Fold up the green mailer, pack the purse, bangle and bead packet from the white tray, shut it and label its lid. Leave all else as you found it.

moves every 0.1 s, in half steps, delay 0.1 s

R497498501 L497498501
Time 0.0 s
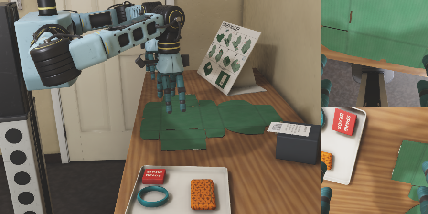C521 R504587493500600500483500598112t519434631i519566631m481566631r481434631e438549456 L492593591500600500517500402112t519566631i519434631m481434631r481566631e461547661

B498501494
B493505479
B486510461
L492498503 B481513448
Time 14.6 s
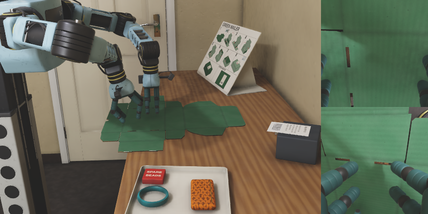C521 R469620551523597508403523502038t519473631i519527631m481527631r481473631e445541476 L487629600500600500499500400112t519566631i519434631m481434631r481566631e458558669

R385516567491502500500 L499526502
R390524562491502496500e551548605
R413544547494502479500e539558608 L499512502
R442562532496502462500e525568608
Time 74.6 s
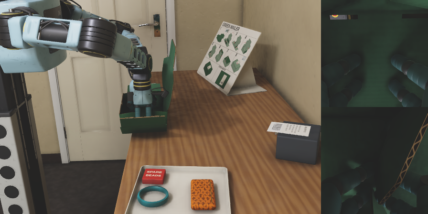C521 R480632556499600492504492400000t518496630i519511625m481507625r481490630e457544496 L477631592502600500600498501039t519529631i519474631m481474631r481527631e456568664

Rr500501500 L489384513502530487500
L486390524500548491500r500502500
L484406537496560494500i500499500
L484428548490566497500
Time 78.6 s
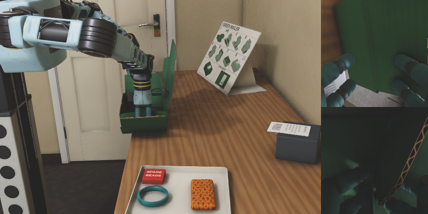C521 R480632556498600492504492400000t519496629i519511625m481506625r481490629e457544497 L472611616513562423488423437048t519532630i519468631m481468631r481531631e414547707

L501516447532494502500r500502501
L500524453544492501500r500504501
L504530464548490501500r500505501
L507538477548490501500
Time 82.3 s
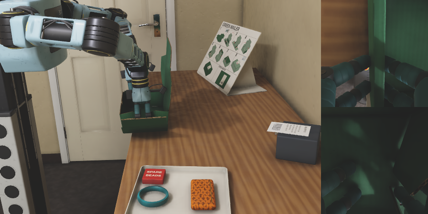C521 R480631563504600494503494400048t519471630i519535631m481533631r481475629e458544500 L473624610514599492502492400005t518510628i519490628m481490628r481511627e447554686

Rt500509499i500484497m500483496r500513498 Lt500489495i500519489m500519490r500486493
Rt500505500i500490499m500490498r500507500 Li500520489m500520489r500485492
Rt500505500i500495499m500495499r500505500 Lt500488494i500521488m500520488r500484491
Rt500503501i500501500m500501501r500499502 Lt500487493i500522487m500521487r500483490
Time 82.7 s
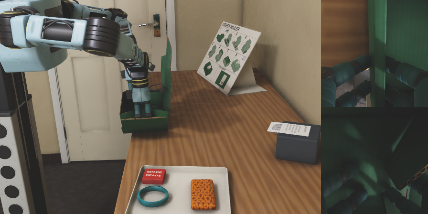C521 R480632564504600494503494400033t518475629i519524630m481521629r481483628e459544500 L473624610514599492502491400004t518510628i519490628m481490628r481511627e447554686

Rt500502501i500502500m500502501r500498502 L499496497t500486493m500522487r500482490
Rt500495502i500504501m500507502r500488503 L499500497i500523486m500523486r500481489
Ri500504501m500507501 L499506497
Rt500495502m500506501r500488503 L499510497
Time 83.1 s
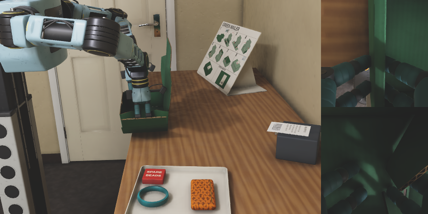C521 R480632563504600494503494400037t518474629i519527630m481525630r481482628e459544500 L473625610514599492502492400004t518510628i519490628m481491628r481510627e447554686

Ri500502500 L500514496
Ri500502500m500502500r500490502 L499514497
Rt500497501r500490502 L499516497
Rm500501500 L499520497500500500500
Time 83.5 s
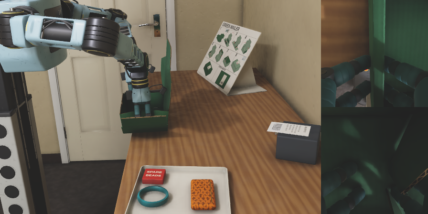C521 R480632563505600493503493400042t518472630i519530631m481529631r481480629e459544500 L473626610514599492502491400003t518510628i519490628m481491628r481510627e447555686

Rm500501500r500490502 L499524497
L499526497t500485492i500524485m500524485r500480489
L499528497
hold
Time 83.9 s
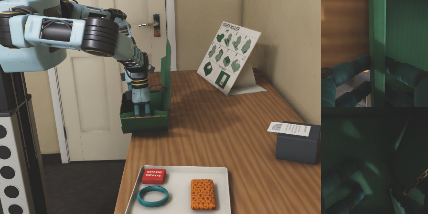C521 R480632563505600493503493400043t518471630i519530631m481530631r481479629e459544500 L473627610515599492502491400003t518510627i519491627m481491627r481510626e447555686

hold
hold
L499528497
L499530497
L499532497
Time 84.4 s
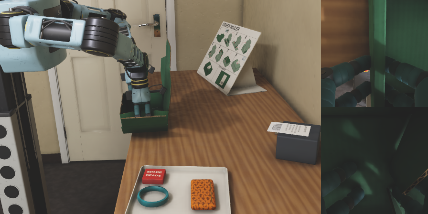C521 R480632563505600493503493400043t518471630i519530631m481531631r481479628e459544500 L473627610515598492502491400003t518510627i519491627m481491627r481510626e447555686

hold
L499532497
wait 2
L500518496t500492496i500512494m500512494r500490495
L500504496t500499500i500499500m500499500r500499500
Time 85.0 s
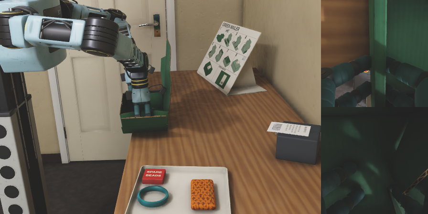C521 R480632563505600493503493400043t518471630i519530631m481531631r481479628e459544500 L473627610515598492502491400003t518510627i519491626m481492626r481511626e447556686

L500500496t500502500i500498500m500498500r500502500
Rt500504501m500496500r500499502 L500498496t500504500i500497500m500497500r500504500
L499494497
L499484497499500502500t500502500i500499500r500502500
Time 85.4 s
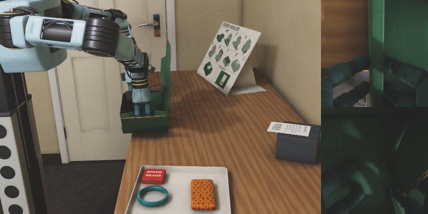C521 R480632563504600494503494400042t518472630i519531631m481530631r481480629e459544500 L473627609514599492502491400010t518513627i519487627m481487627r481513626e447556686

L501460498493500505500r500499500
L504440502486502511500r500499500
L505434512478502518500
L507442521472502520500
